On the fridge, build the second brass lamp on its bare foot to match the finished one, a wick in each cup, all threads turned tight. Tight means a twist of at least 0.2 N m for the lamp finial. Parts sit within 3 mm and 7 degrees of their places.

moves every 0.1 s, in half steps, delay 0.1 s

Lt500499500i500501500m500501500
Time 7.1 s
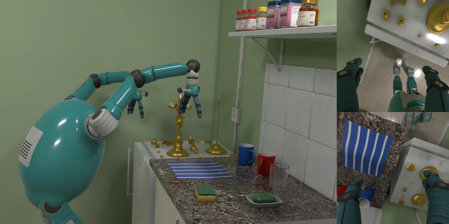C510 R531580735501600500445501583126t500425646i512574647m488574647e461543750 L455603834500600500555500417126t500575645i512426647m488426647e386558860

L503504495500494500500t500491500i500509500m500509500
L511508490500484502500t500488500i500512500m500512500
L519514483498476502500t500489500i500511500m500511500
L524520476498468502500t500491500i500511500m500511500
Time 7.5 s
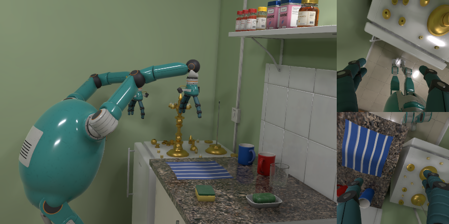C510 R531580735501600500445501583126t500425646i512574647m488574647e461543750 L457605831500600499564500423110t500564646i512437647m488437647e389558859

L524522474498464502500t500493500i500511500m500511500
L524522474498464502500t500494500i500511500m500511500
L526522475498464502500t500494500i500511500m500511500
L526522475498462502500t500494500i500511500m500511500
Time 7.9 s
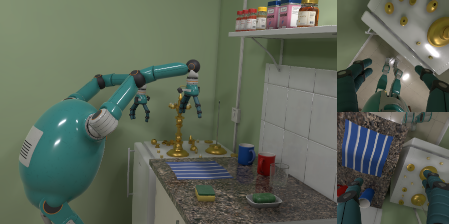C510 R531580735501600500445501583126t500425646i512574647m488574647e461543750 L462610826498600498583501444089t500556646i512450647m488450647e396559857

L526522474498462500500t500493500i500511500m500511500
L526522474498464500500t500492500i500511500m500511500
L526522475498464502500t500491500i500512500m500512500e526500486
L524522476498464502500t500491500i500512500m500512500e528498483
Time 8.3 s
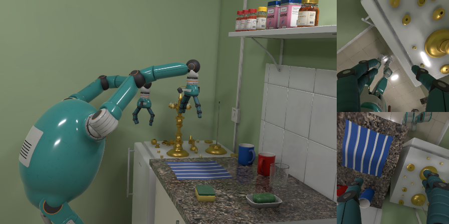C510 R531580735501600500445501583126t500425646i512574647m488574647e461543750 L468615820497600495595501469068t500547646i512462647m488462647e402559854

L526522474498462500500t500491500i500512500m500512500e524500486
L526522474498462500500t500491500i500511500m500511500
L526522474496464501500t500489500i500506500m500506500
L524524476496464499500t500488500i500504500m500504500
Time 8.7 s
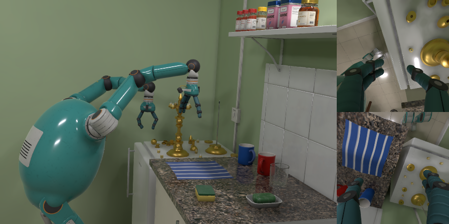C510 R531580735501600500445501583126t500425646i512574647m488574647e461542750 L474620814498600493600502497044t500537646i512475647m488475647e408560850

L524522474498464498500t500488500
L524522474498464500500t500491498i500508498m500508498
L526522474496464501500t500496500i500501500m500501500
L526524475496462499500t500498500
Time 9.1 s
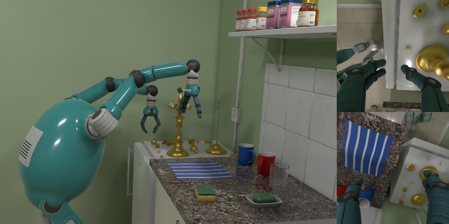C510 R531580735501600500445501583126t500425646i512574647m488574647e461542750 L479625808500600490597502525028t500525645i512480646m488480646e413562847

L524522476498462498500
L524522474498464498500i500498500m500498500
L526522474498464498500
L526522474498462498500e519498481
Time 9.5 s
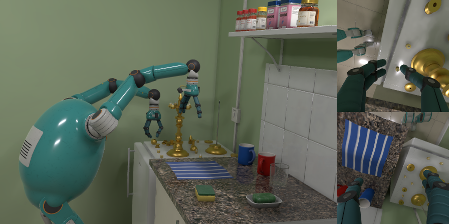C510 R531580735501600500445501583126t500425646i512574647m488574647e461542750 L485630802504599489586503551030t500524646i512477647m488477647e417563844

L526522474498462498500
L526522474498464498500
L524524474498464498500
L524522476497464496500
